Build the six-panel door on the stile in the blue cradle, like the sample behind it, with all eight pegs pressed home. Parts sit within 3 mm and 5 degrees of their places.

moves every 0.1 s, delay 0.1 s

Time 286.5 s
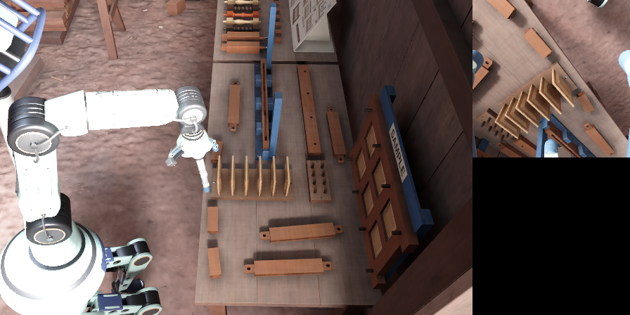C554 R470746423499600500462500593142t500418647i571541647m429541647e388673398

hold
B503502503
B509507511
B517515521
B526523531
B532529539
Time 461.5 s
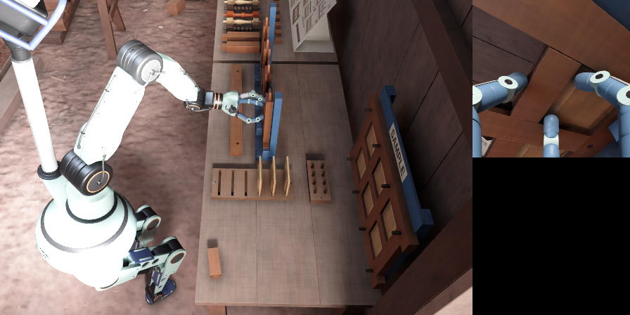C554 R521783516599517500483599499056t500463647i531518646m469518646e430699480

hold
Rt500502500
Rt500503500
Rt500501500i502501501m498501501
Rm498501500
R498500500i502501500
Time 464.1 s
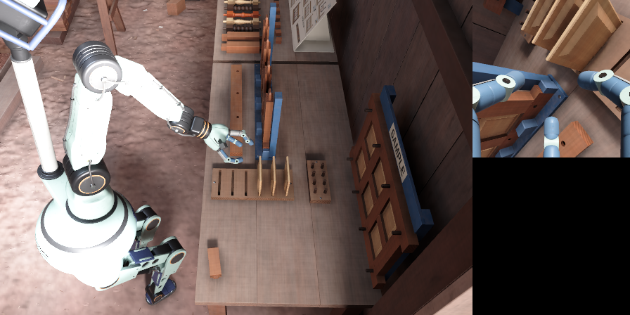C554 R503789468578563499437577493063t500461647i534520646m466520647e412677450

R487507448498501515500
R487506449498501515500
R487506448498501516500
R488507447498500516500
R490507446499499515500
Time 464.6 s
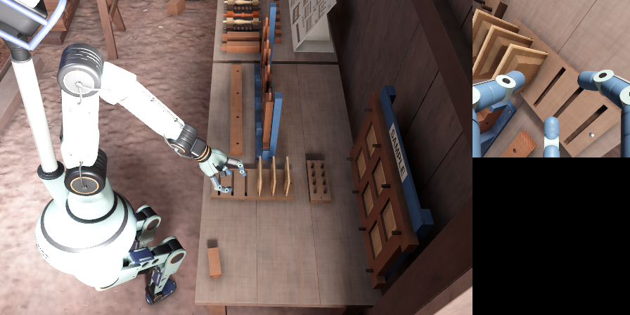C554 R495792440557582497418556492063t500461647i534520646m466520647e404673443

R491506445500499516500
R491505445500499516500
R491504444499499516500
R491503445499498516500
R490503446500498516500
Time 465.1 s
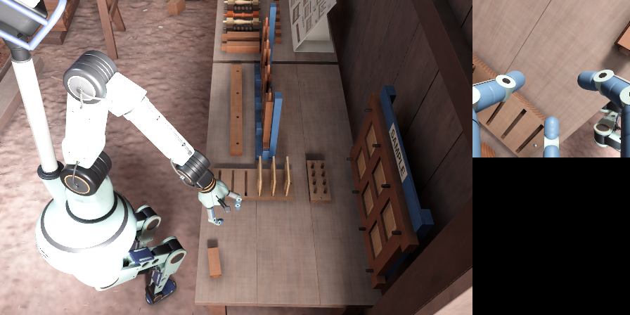C554 R489794411531595498405530489063t500461647i534520646m466520647e411675439

R488503447500498515500
R486505448500499514500
R485508451500499513500
R488515462500500511500
R492521474499500508500
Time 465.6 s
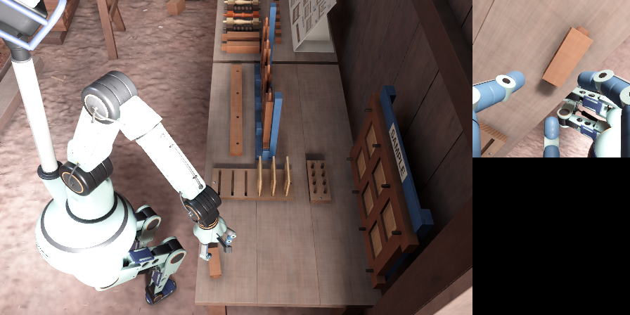C554 R481797384505600501401505486063t500461647i534520646m466520647e423679426

R496521488
R499518497
R500510500
R500503500
hold
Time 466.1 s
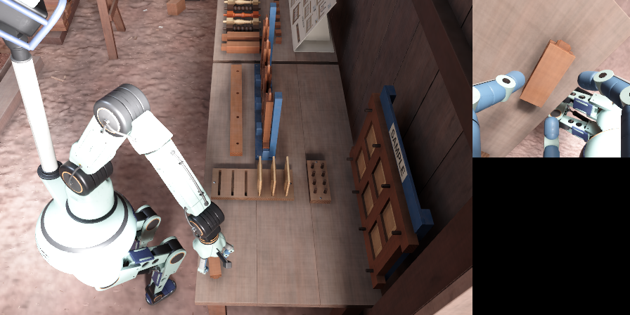C554 R480806379500600500401500486063t500461647i534520646m466520647e431684420

hold
hold
hold
R499508502501500499500
R499517502501499498500
R499523501
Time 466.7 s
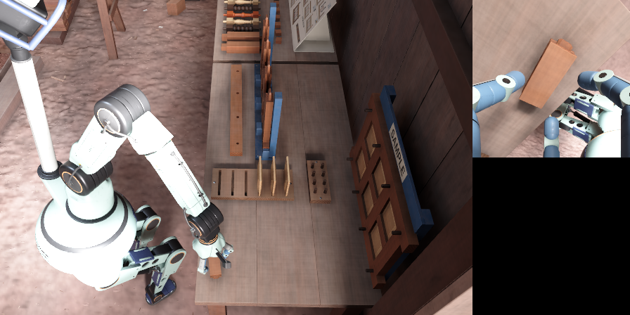C554 R479808379501600501401501486063t500461647i534520646m466520647e431684420

R499524501500500499500
R499518501500500499500
R500512501
R500506500
hold
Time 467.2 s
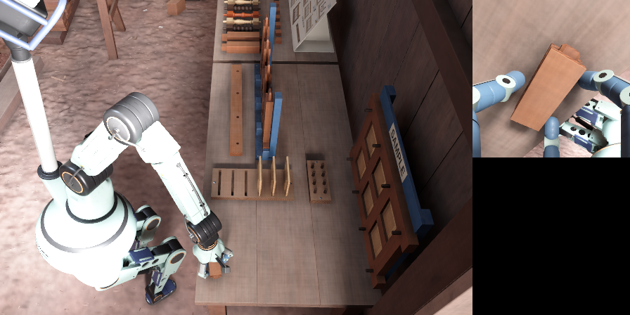C554 R479818380502600501401502485063t500461647i534520646m466520647e436688417

hold
Rt500506500i495497500m505497500
Rt500503499i497498499m504497499
Rt500514496i484490495m517490495
Rt500505500i496498500m504497500
Ri498499501m503498501
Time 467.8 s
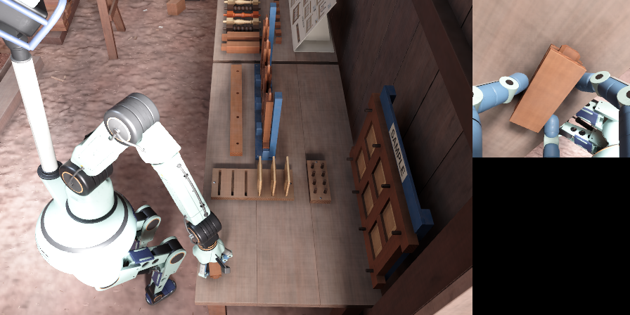C554 R479818380503600501401503486051t500466646i529517645m472516646e436688417

Rt500497501i500499502m500499502
Rt500506498i493495498m507495498
Rt500519493i478486490m522486489
Rt500530486i467480479m533480478
Rt500529487
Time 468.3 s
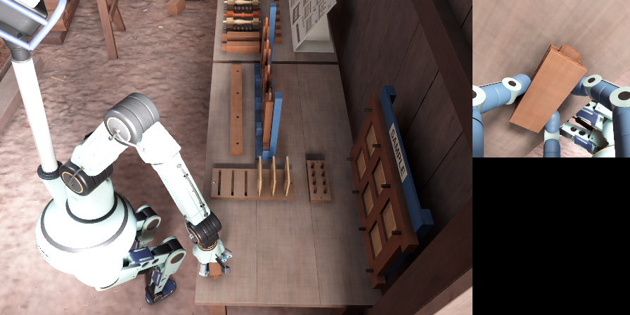C554 R479818380503600501401503486038t500468646i521514645m480514645e436688417

Rt500529486i480482484m520481484
Rt500531485i489481489m511480489
Rt500530485i490480489m510479489
Ri490479489m509478489
hold
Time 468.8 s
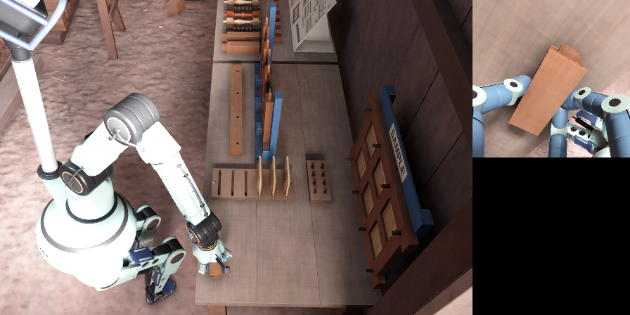C554 R479818380502600501401503486025t500469645i506514640m494514640e436688417

Ri491478488
hold
R500498500i492478489m508477489
R500488501
R501477504500500499500t500531485i493477489m507477489
R507473519501500495500
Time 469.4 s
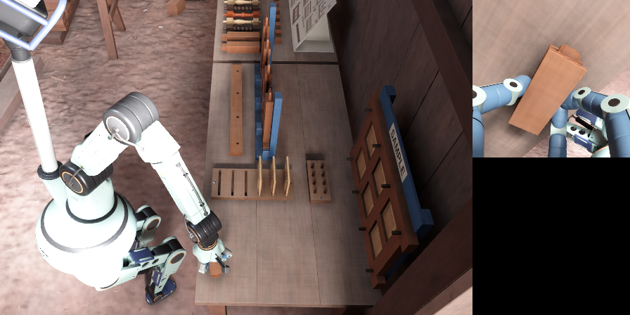C554 R479816380503600501401503486024t500469645i506513640m494513640e435687417

R513475535501500492500i494477490m506476490
R516480546501500490500
R516486549501500489500t500531484i495477490m505476490
R514489550501501489500
R513490552501501488500i496476490m504476490
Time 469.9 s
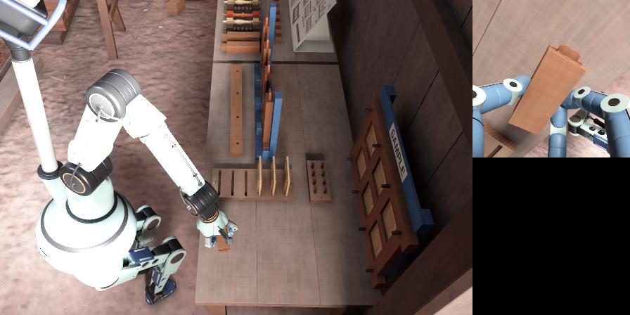C554 R486804398517599502403517486024t500469645i507513640m494513640e424680430

R511490552502501488500
R510490552502501488500t500532484m503476491
R509490552501501488500i497477491m502476491
R509490552501501488500
R510489553501500488500i498476491m501475491
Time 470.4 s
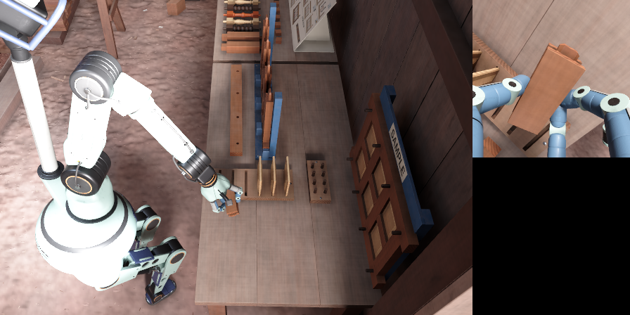C554 R492799426538592502408538488024t500468645i507512640m494512641e412675440

R511488552501500488500
R511487552502500488500
R512486552502500489500i499476492m500475492
R513485553502499489500
R513484553502499489500
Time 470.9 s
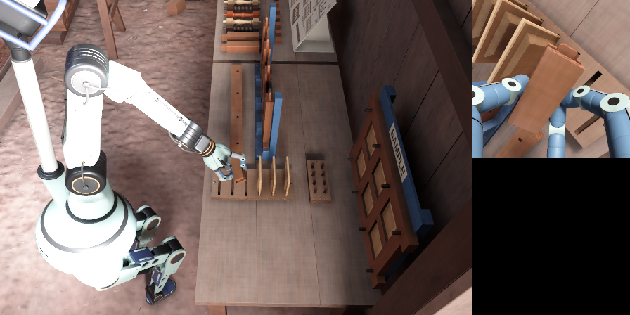C554 R498793454558582503419558490024t500468645i507512641m494512641e407674444

R512483552502499490500
R511483552502499490500
R509484550502500489500
R509483551502501489500
R508483551501501489500t500533483i500476492m500475492
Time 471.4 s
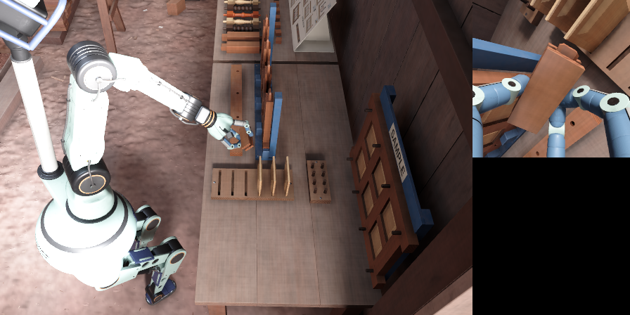C554 R505784482573569505432573491024t500468645i508512641m493512641e409676450

R507483551501501489500
R506483550501501489500
R505483550501502490500
R505483550501503490500
R504483551500502489500
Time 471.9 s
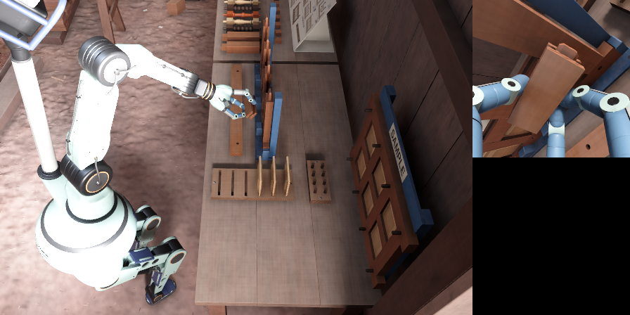C554 R509774510585553503447585494024t500467645i508511641m493512641e414681461

R504484552500502489500
R504484551500502489500
R504484551500501489500
R505485551500501489500
R505485551500500489500
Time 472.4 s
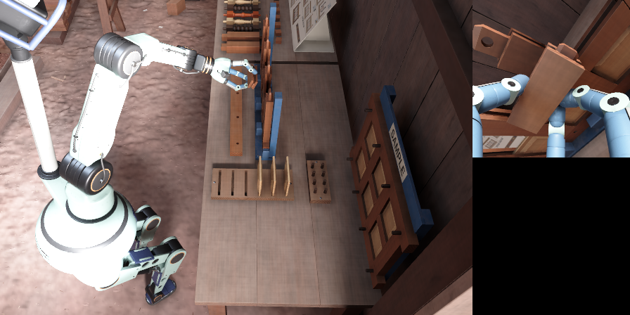C554 R511765538594535499465593496024t500467645i508511641m493512641e418690477

R505485551501500489500
R505484550501500488500
R505485551501499487500
R505485551502499486500
R507484549502500485500
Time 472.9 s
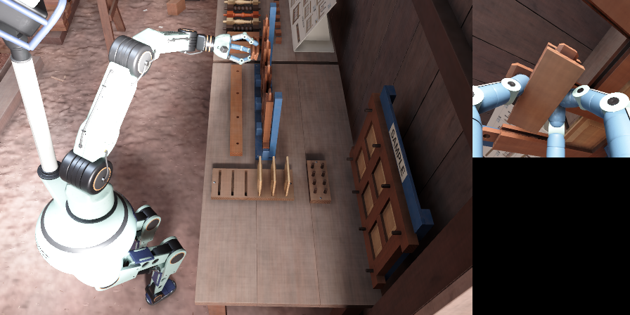C554 R514756566599515498485599497024t500467645i508511641m493512641e420707496

R512486541502500486500
R517489529501500489500
R519493514501499493500
R516498504
R510499500
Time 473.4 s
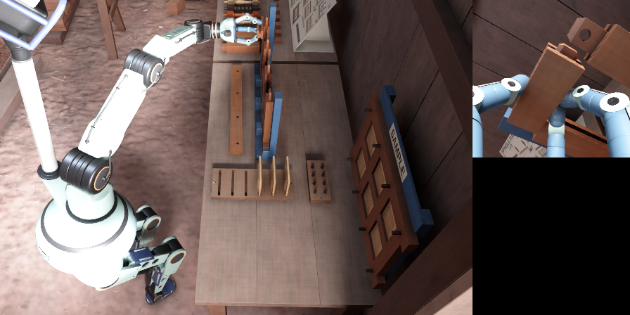C554 R520749585600495498505600500024t500467645i508511641m493512641e423731509

hold
hold
hold
R501500499
R503502499499499502500
R504502499499498504500t500534482i501476492m499475491
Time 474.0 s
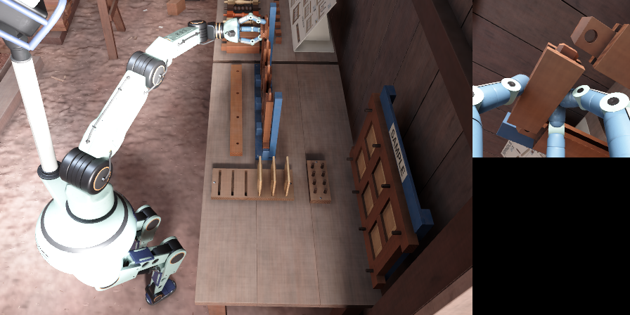C554 R523749585600494499506600500024t500467645i508511641m493512641e425732509

R505502499
R506502499
R506502500
R505501500501500500500
R503503500504500500500
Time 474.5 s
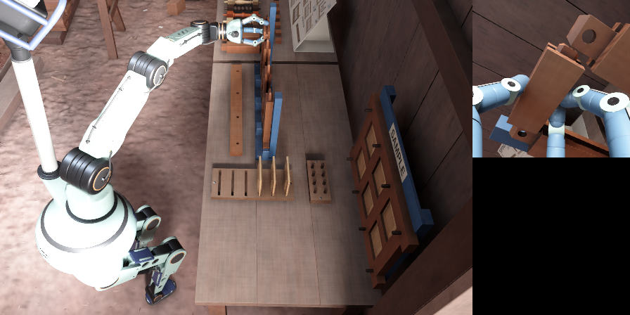C554 R526750584600498500502600499024t500467645i508511641m493512641e426731508

R501505501507500500500
R500504500507500500500
R499502499
R500502498499500500500
R500504499495500500500
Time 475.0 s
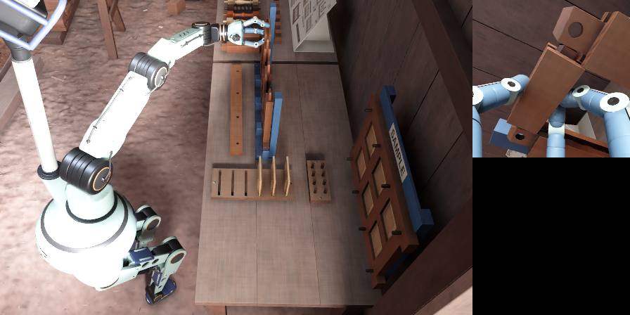C554 R526752584600498500502600508024t500467645i508512641m493512641e426733508

R500505500493500500500
R500506500494500500500
R500506500
R500506500
R500506501
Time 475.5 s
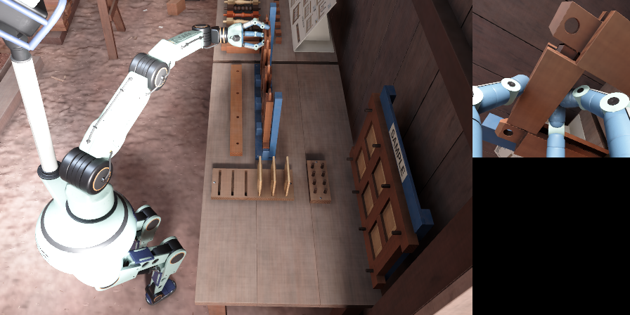C554 R527755584600498500502600499024t500467645i508511641m493512641e427733508

R500506501i501476493m499476492
R500504500
hold
R500500500
hold
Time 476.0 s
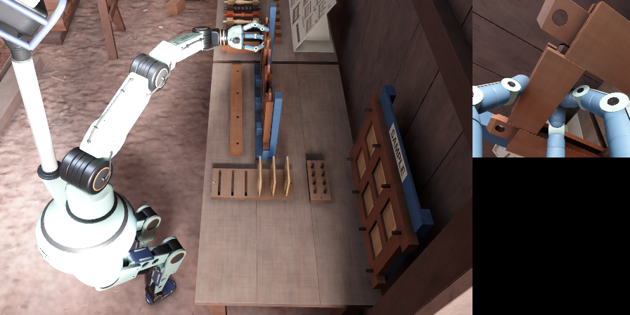C554 R526757584600498500502600500024t500468645i508512641m493512641e427735509

hold
R500503500
R500509500
R500515500
R500518500t500533484i500478493m500478493
R500519500t500517494i500489497m502492497
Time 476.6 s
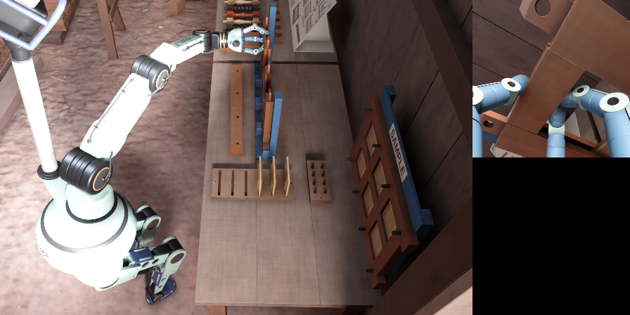C554 R526762584600498500502600500024t500468645i508512641m493512641e427737509

R500518500t500499500i501500500m499500500
R499516500500500502500t500497500i502501500m498501500
R497514499500500504500t500496500i504502500m495502500
R495511500500500507500t500493501i516506503m483506503
R494509500500501509500t500492501i521508504m479506504
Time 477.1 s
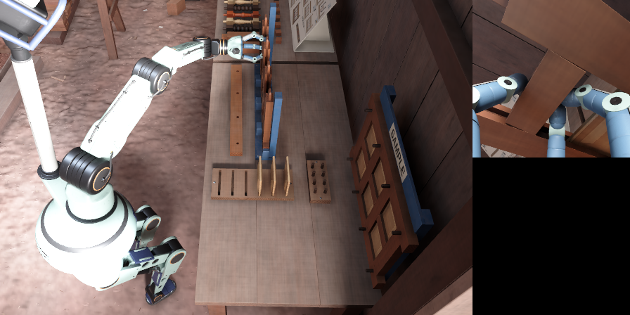C554 R526771584600502500498600500031t500464645i510514641m490514641e427740510

R493509500499501509500t500496501i520505504m482504504
R493508500499501509500t500502501i511502503m489501503
R495508500500500507500t500506501i504499502
R498509500i501499501
R500511499m499500500
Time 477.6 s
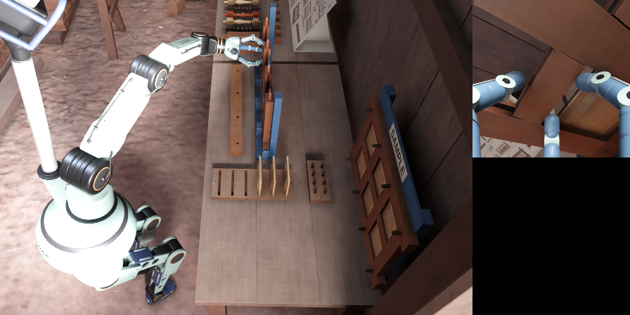C554 R522776584599516499484599499057t500462647i531519647m470518646e426737510

R501511499m499500500
R501510500
R500511500
R500511500
R500510500
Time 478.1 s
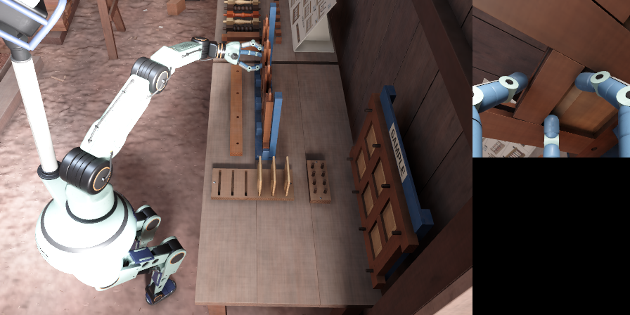C554 R522782584599516499484599499056t500464647i531519647m469518646e426740511

R500507500
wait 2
Rt500501499i502501500m498501500
Rt500500499
hold
R496500500
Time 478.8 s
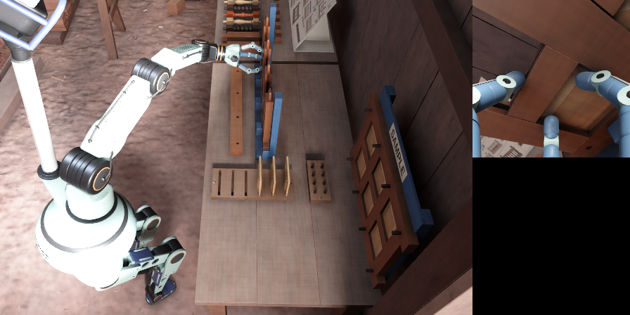C554 R522784584599516499484599499060t500461647i532519647m468519646e426741511

R490499500
R484497500t500502499
R481496500t500501500
R482497500
R487498501
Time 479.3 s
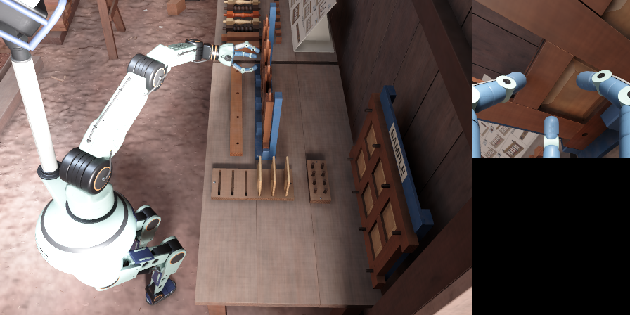C554 R515783584599516500484599499060t500462646i533519647m467519646e424737511

R493500500
hold
hold
R500498500499500501500t500501500i499499500
R499491495496500502500t500511500i490494500m510494500
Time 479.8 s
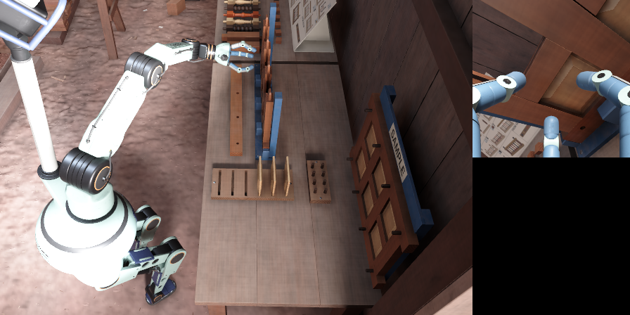C554 R513783584599516499484599499060t500462646i533519647m467519646e422735511

R498482489492499503500t500511500
R497471482487498504500t500512500i489494500m510494500
R498462477483497505500t500502500i498499500m501499500
R499457474482496504500t500508497i489493495m510494496
R501457474482495504500t500504500i496498500m504498500
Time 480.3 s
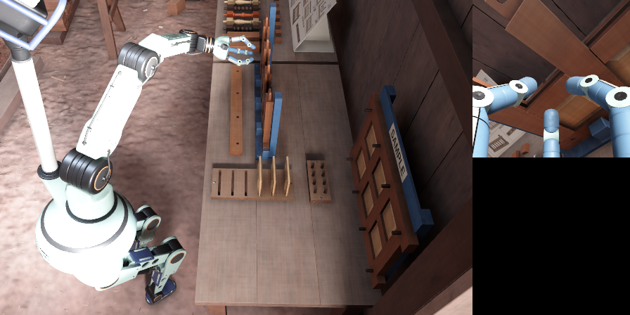C554 R512768575598522499478595476037t500474646i523513647m476514646e421720504

R505457475482493503500m503498501
R509456475482492501500t500499501i501501501m499500501
R513458476483492500500t500512495i485491492m515491492
R517460476484492499500t500500501i501500500m501500500
R521463477484491498500i503501502
